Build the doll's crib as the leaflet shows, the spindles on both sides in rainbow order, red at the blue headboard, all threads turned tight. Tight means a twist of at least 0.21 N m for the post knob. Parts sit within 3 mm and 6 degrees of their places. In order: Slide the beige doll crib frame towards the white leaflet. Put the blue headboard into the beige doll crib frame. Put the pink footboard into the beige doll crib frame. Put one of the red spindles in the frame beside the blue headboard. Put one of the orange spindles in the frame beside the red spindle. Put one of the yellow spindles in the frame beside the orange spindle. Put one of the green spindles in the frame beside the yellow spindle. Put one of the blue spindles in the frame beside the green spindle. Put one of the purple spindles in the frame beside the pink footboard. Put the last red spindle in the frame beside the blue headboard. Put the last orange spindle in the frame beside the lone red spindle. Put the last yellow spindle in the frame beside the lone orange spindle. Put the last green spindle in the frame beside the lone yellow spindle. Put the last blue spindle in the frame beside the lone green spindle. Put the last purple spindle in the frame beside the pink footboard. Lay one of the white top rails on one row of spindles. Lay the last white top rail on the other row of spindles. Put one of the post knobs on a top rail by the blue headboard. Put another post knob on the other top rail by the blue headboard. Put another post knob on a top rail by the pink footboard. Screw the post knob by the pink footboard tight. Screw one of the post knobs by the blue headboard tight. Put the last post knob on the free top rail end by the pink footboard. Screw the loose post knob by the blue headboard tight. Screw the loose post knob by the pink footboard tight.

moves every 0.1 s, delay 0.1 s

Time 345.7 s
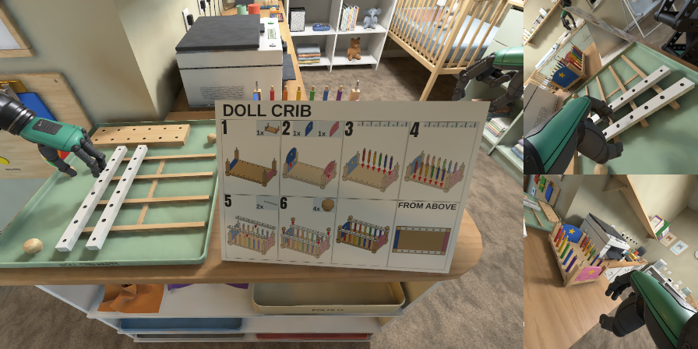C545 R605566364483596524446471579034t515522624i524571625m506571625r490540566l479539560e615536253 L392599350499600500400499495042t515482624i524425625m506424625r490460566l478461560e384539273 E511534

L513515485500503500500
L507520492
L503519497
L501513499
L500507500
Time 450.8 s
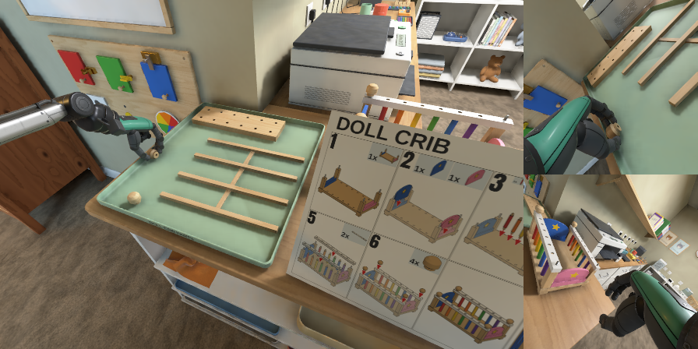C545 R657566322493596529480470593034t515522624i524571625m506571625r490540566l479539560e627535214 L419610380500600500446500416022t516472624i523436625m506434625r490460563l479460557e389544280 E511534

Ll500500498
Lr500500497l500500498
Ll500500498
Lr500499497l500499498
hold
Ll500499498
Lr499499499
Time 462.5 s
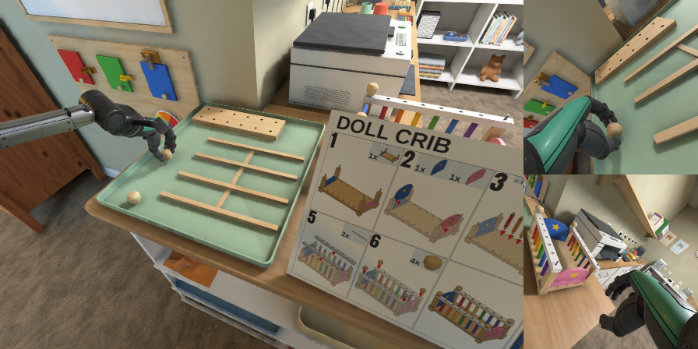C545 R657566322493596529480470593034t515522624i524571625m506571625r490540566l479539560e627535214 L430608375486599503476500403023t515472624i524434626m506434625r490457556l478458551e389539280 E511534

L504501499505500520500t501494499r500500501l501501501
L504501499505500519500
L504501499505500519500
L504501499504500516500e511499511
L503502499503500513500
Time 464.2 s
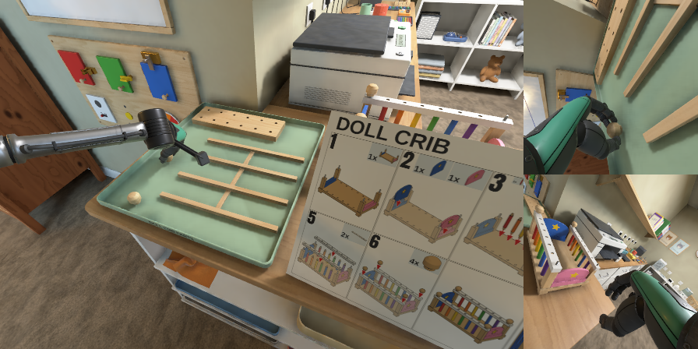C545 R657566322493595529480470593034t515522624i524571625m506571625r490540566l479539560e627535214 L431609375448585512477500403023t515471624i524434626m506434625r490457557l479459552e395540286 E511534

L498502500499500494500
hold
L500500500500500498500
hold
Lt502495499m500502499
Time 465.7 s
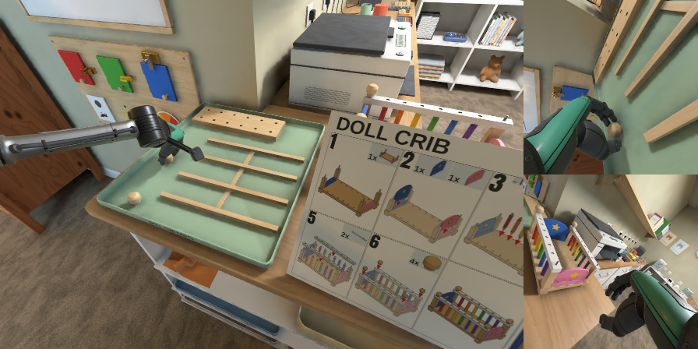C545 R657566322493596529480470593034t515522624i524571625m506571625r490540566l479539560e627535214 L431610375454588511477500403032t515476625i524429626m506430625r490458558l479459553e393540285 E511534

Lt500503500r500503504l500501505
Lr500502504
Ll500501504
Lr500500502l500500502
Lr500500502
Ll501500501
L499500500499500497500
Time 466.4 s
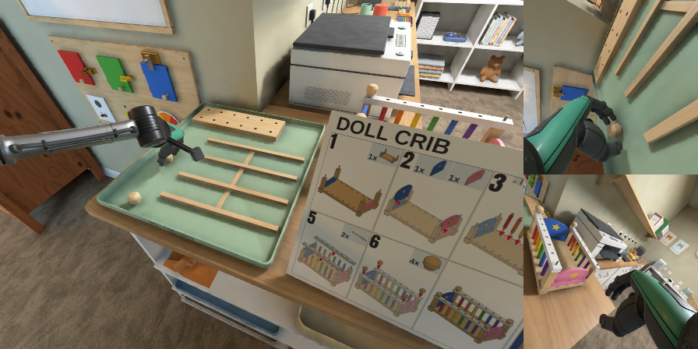C545 R657566322493596529480470593034t515522624i524571625m506571625r490540566l479539560e627535214 L431610375454588511477500403037t515479625i524427626m506427625r490461565l478461559e393540285 E511534

L498499500497500490500r500499501
L496499501496500485500
L496498501496500483500
L496499501496500482500
L496499500496500482500
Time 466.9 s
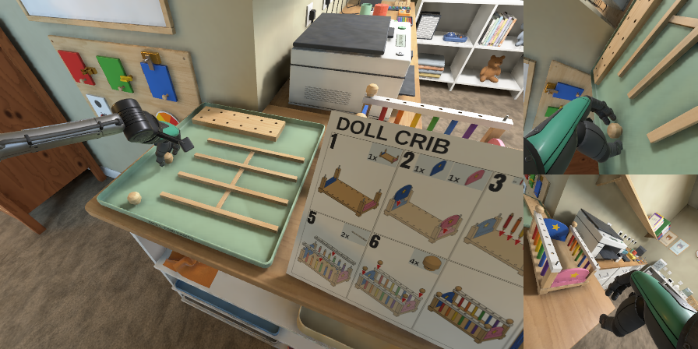C545 R657566323493595529480470593034t515522624i524571625m506571625r490540566l479539560e627535214 L430610375472596506477500403037t515479625i524427626m506427625r490460566l479461560e390540281 E511534

L496499501496500482500
L496498501496500483500
L496498501497500487500
L498499500499500493500
L500500500500500497500
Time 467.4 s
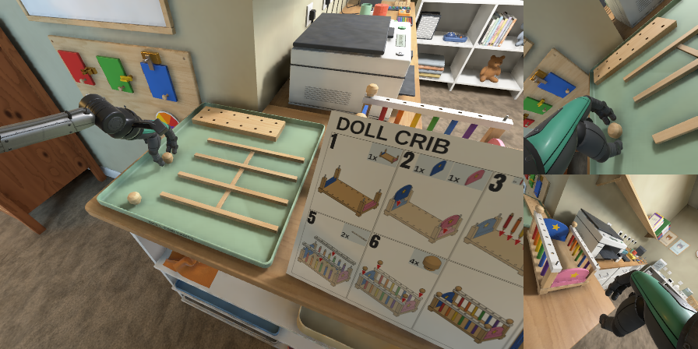C545 R657566322493596529480470593034t515522624i524571625m506571625r490540566l479539560e627535214 L430610375500600500477500403037t515479625i524427626m506427625r490460566l479461560e388541278 E511534

hold
hold
hold
L501500499t500495500i499507500m500504501
L503500499
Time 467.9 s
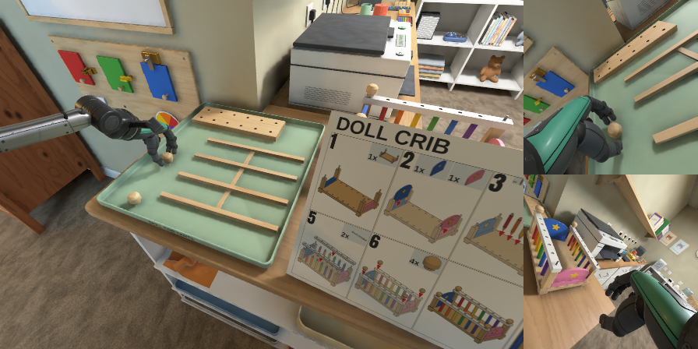C545 R657566322493596529480470593034t515522624i524571625m506571625r490540566l479539560e627535214 L430610375500600500477500403035t515478625i524428626m506428625r490460566l479461560e388541278 E511534

Lt500495500i500507499m500505500
Lt500495500m500506500
Lt500498499i500503499m500502499
Lt500494498i499504499m500503498r500500498l500500498
Lt500491497i499506499m500504498r500500497
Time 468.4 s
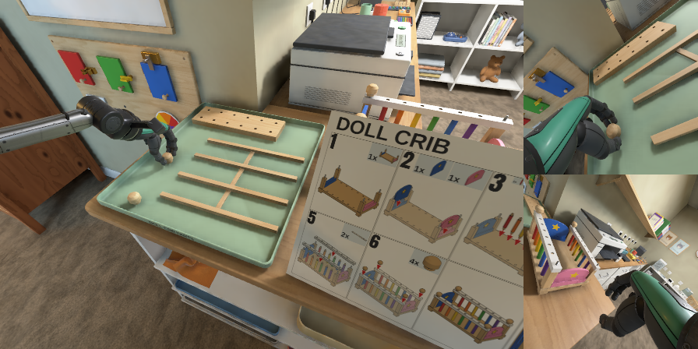C545 R657566322493596529480470593034t515522624i524571625m506571625r490540566l479539560e627535214 L430610375500600500477500403022t515472624i524436625m506434625r490460565l479461558e388541278 E511534

Ll501500497
Lr500500497
Lt501494499i500504499m500503499r500500497l501500497
Lt501495499i500503499m500502499
R493500502 L500496499r500500497l500500498
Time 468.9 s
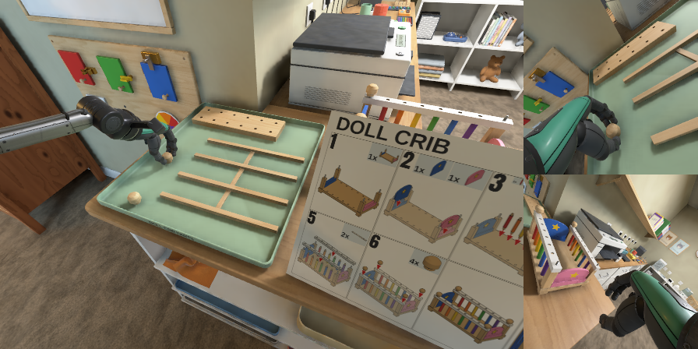C545 R657566322493596529480470593034t515522624i524571625m506571625r490540566l479539560e627535214 L430610375500600500477500403022t515472624i524437625m507434625r491460561l480461555e388541278 E511534

R481500508500499500500 L500488499t501495499l500499498
R467499514500497500500 L501474500r499499498
R456499518500496500500 L503459499e497487498
R450499521500496500500 L514455497500501500500r499499499l500499499
R448500522500496500500 L531462493500503500500
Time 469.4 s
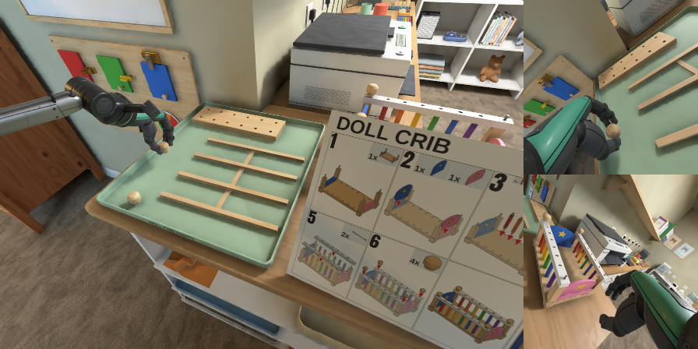C546 R638565330492596528475470592034t515522624i524571625m506571625r490540566l479539560e627535215 L434594374500600500476501403022t515472624i524436625m507434624r490459558l479459552e386536277 E511534

R447498522500496500500 L547473491499505500500t501493499i499504499r500499499l500499499
R447500521500496500500 L554481490499506500500t501495499i499503499r500498499
R447500522500495500500 L555485489500506500500t501494499i499504499
R448500522500495500500e498498520 L555487489500506500500t501495499i499503499e516493517
R449499522500496500500 L556487488500505499500m500502500e519492519
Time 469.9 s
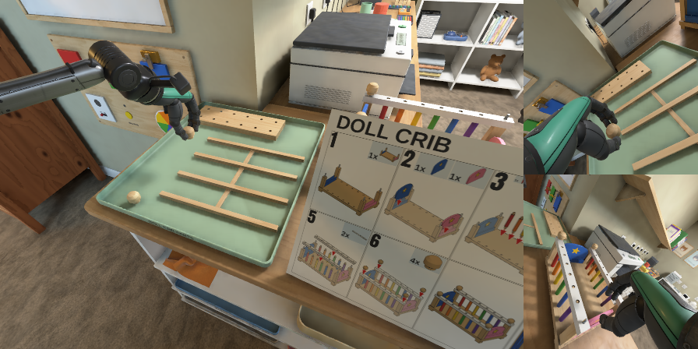C546 R613565340490596527469471590034t515522624i524571625m506571625r490540566l479539560e626536223 L458585369500600500467500406022t515472624i524436625m507434624r490457557l478458552e392534284 E511534

R451498520501496500500 L556486488500506499500e522491520
R455499518501497500500 L555486488500506500500
R462500515500497500500 L555486488500506500500
R472500512500498500500 L556487488500505499500
R482499508 L556486489500506499500
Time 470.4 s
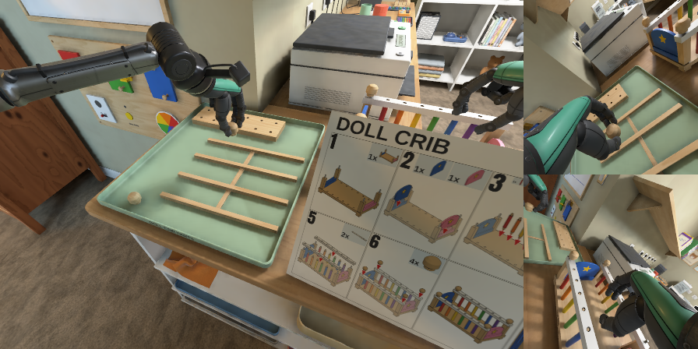C545 R593566349489596527464471589034t515522624i524571625m506571625r490540566l479539560e624536233 L486579364500600500458500409022t515472624i523436625m507434625r490457557l478458552e404531294 E511534

R489499504501499500500 L556486489500506500500e534491519
L555486488500506500500e536490518
L555486488500505500500e538491516
L555487488500505500500e539494514
L555485488500506499500e542492512
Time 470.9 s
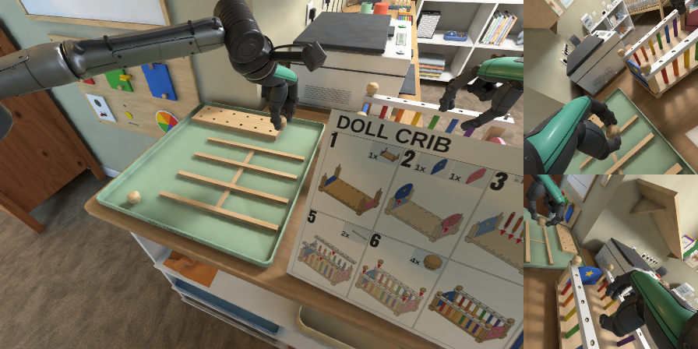C546 R590565350489595528463470588034t515522624i524571625m506571625r490540566l479539560e624535235 L513572358500600500450500414022t516472624i523437625m507434625r490457557l478458552e423527302 E511534

L555487488500506499500e544493510
L554486489501505499500t500494499i500503500m499503499e544492507
L552487488501505500500
L547488489501505500500t500493499m500504499
L539490491500504500500t500494499
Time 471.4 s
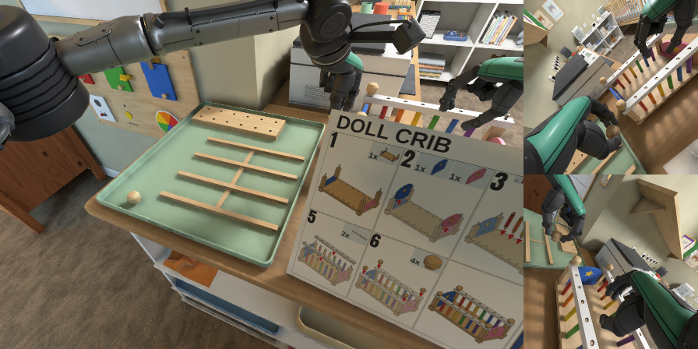C546 R590565350489595528463470588034t515522624i524571625m506571625r490540566l479539560e624535235 L539566353500600500442500419021t516472624i524438625m506434625r490457557l478458552e444523306 E511534

L529493494500503499500i500502499
L519495496500502499500t499496499i500501500m500503499
L510496498t499497499r500500501l500500501
L504498499m500502499l500501501
Lr500501502l501501502
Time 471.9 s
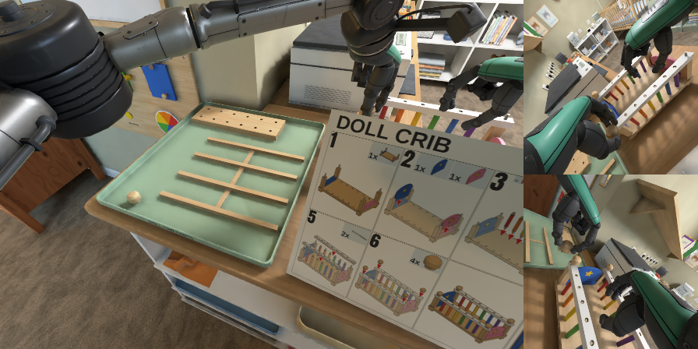C546 R590565350489595528463470588034t515522624i524571625m506571625r490540566l479539560e624535235 L549563351500600500439500421021t515472624i524438625m506434625r490457558l478459553e453523305 E511534

Lt500497499i500500499
hold
Lt500496499i500501499m500503499
Lt500495499
Lt500494499r500500499l500500499
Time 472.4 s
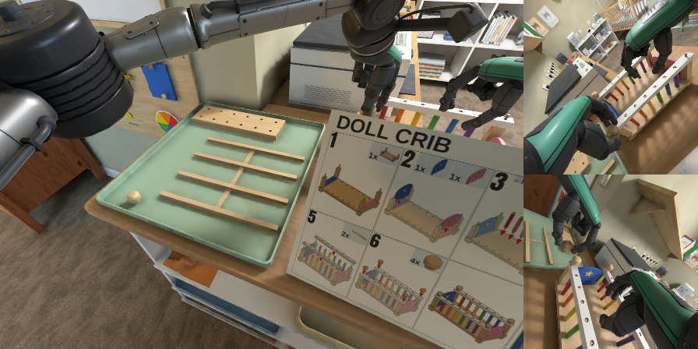C546 R590565350489595528463470588034t515522624i524571625m506571625r490540566l479539560e624535235 L549564351501600500439500421021t515472624i524438625m506434625r490458559l479460554e453523305 E511534

Li499502500m500504499
L499499500r500499499
Lr500499499l500499499
hold
hold
B500497499
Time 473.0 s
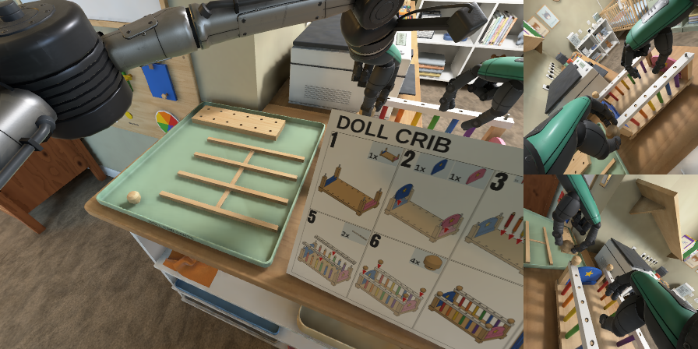C546 R590565350489595528463470588034t515522624i524571625m506571625r490540566l479539560e624535235 L549563351501600500439500421021t515472624i523438625m506434625r490457558l478459552e453523305 E511534

B501487493
B502474484
B502460476
B502450470
B503444467
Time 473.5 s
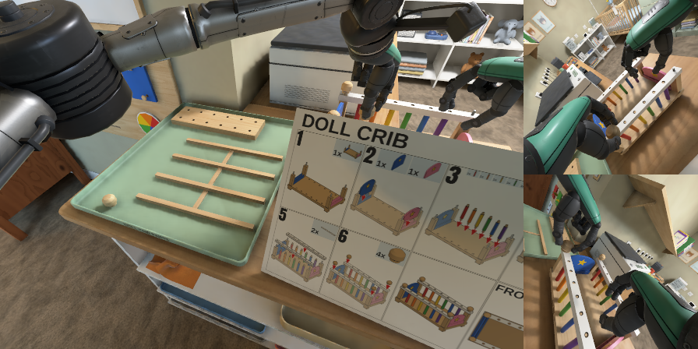C546 R590565350489596527463470588034t515522624i524571625m506571625r490540566l479539560e624535234 L549563351501600500439500421021t515472624i523438625m506434625r490457558l478459552e453523305 E511534

B503443466
B503445467
B502451471
B502462477
L498499500 B502475485
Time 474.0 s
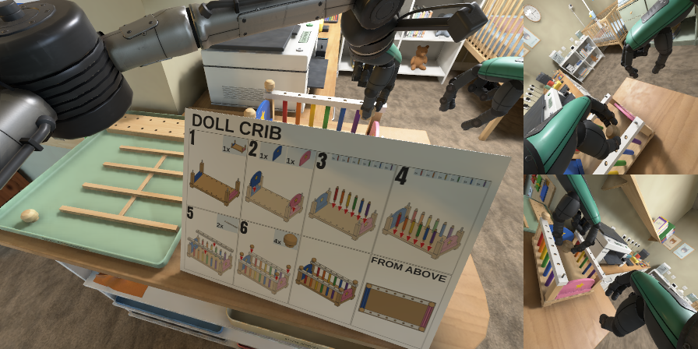C545 R590565350488595528463470588034t515522624i524571625m506571625r490540566l479539560e621536236 L548564351500600500439500421021t515472624i523438625m506434625r490457558l478459552e449523305 E511534

hold
hold
hold
hold
hold
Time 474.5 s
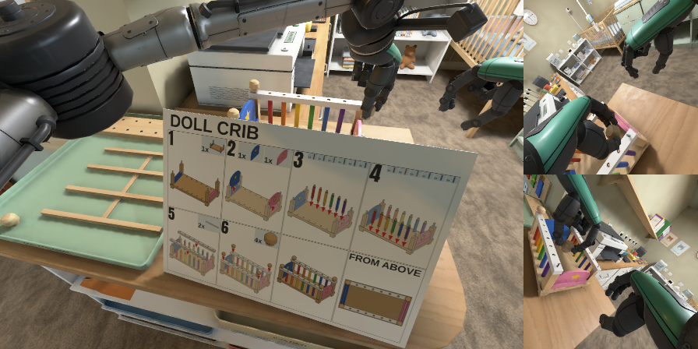C546 R590565350489595528463470588034t515522624i524571625m506571625r490540566l479539560e624535234 L549563351501600500439500421021t515472624i523438625m506434625r490457558l478459552e453523305 E511534

hold
hold
hold
L501509499
L504517499
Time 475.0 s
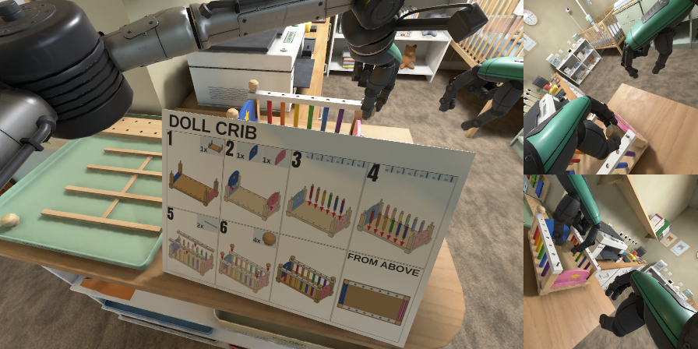C546 R590565350489595528463470588034t515522624i524571625m506571625r490540566l479539560e624536235 L549564351501600500439500421021t515472624i523438625m506434625r490457558l478459552e453523305 E511534

L504519499
L502512500
L500507500
hold
L499501500
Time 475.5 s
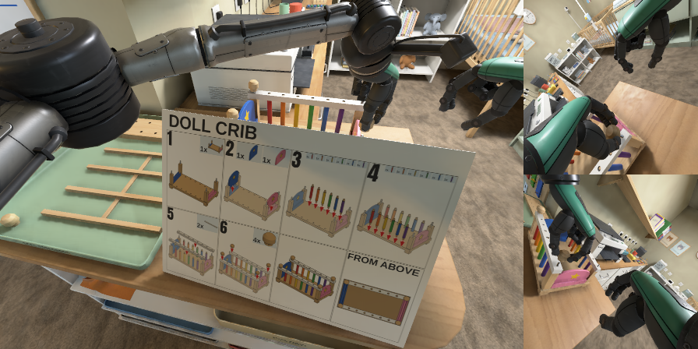C546 R590565350489595528463470588034t515522624i524571625m506571625r490540566l479539560e624535235 L550570351501600500439500421021t515472624i523438625m506434625r490457558l478459552e453526306 E511534

hold
hold
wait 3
L501499499
hold
hold
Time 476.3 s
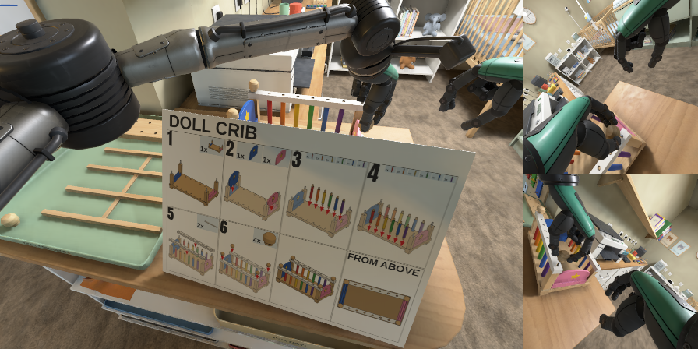C546 R590565350489595528463470588034t515522624i524571625m506571625r490540566l479539560e624535235 L550571351501600500439500421021t515472624i523438625m506434625r490457558l478459552e453526306 E511534

hold
L500502499
L500504498
L500505499
L499503500
L499502500
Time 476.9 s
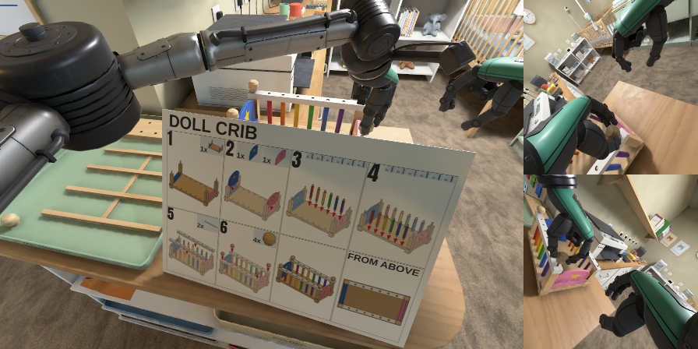C546 R590565350489595528463470588034t515522624i524571625m506571625r490540566l479539560e624535235 L550572350501600500439500421021t515472624i523438625m506434625r490457558l478459552e453527306 E511534

L500501499
hold
hold
hold
L499500500
L498501500
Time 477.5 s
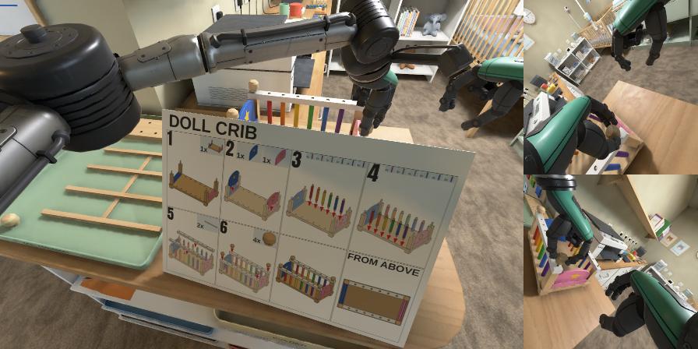C546 R590565350489595528463470588034t515522624i524571625m506571625r490540566l479539560e624536235 L550573350501600500439500421021t515472624i523438625m506434625r490457558l478459552e453527306 E511534

L499502500
L500503500
L500503499
hold
L500502499
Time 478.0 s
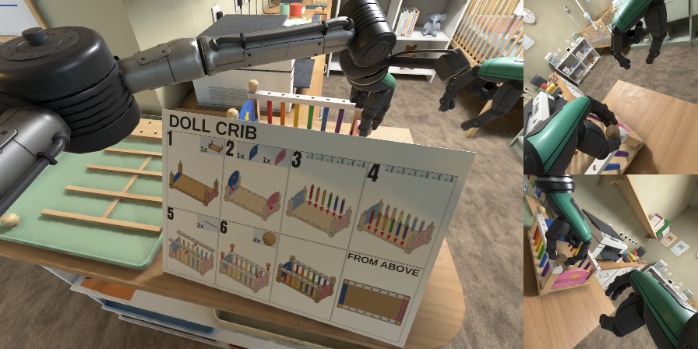C546 R590565350489595528463470588034t515522624i524571625m506571625r490540566l479539560e624536235 L550574350501600500439500421021t515472624i523438625m506434625r490457558l478459552e453528306 E511534

L500502500500500501500
hold
hold
hold
hold
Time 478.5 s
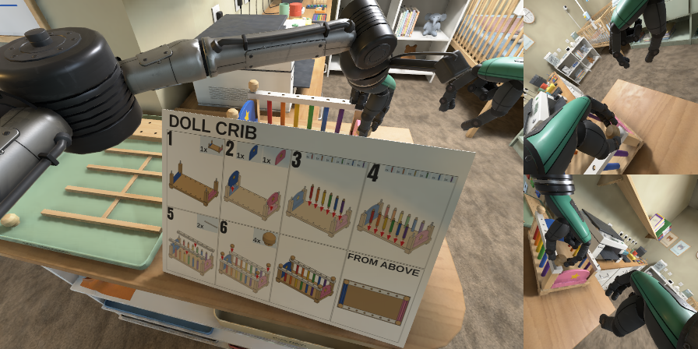C546 R590565350489595528463470588034t515522624i524571625m506571625r490540566l479539560e624535235 L550574350500600500439500421021t515472624i523438625m506434625r490457558l478459552e453528306 E511534

L499500500
L500501499t500496499i500501500
L500501499
hold
hold
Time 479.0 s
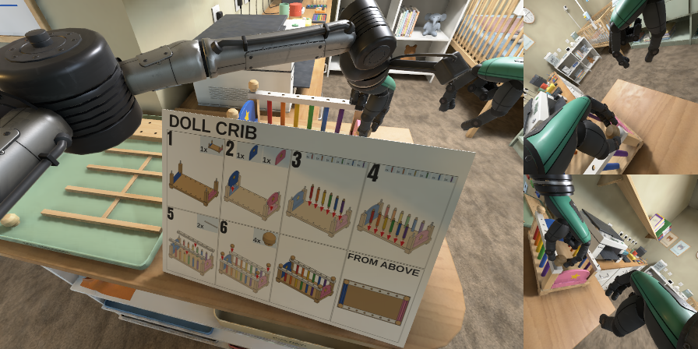C546 R590565350489595528463470588034t515522624i524571625m506571625r490540566l479539560e624535234 L550575350500600500439500421021t515472624i524438625m507434625r490457558l478459552e453528306 E511534

L499501500m499504498l500501501
L499502500
L500503500r500501501
hold
L500501499t500495499i500502499
Lm500505499r500499499l501499499
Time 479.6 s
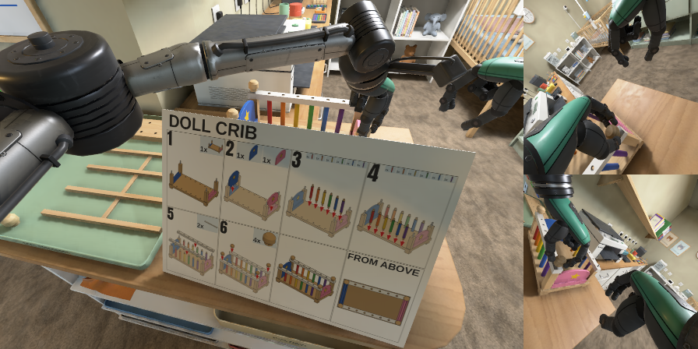C546 R590565350489595528463470588034t515522624i524571625m506571625r490540566l479539560e624536235 L550576350500600500439500421020t515471624i524438625m506434625r490458559l478460553e453529306 E511534

hold
Lt500494499i500502500
Lt500493499r499500499l500500499
Lt500492498i499503499m500506498
Lr500499499
Rt500498500i500503500m500503500 Lt500496499i500501500m500503499r500500499
Lt500501500i501500500m500500501r500500501
Rt500498500 Lt500501500i500499500m500499500
Lt500502500i500498500m500499500
Lt500502500i500497500m500498499
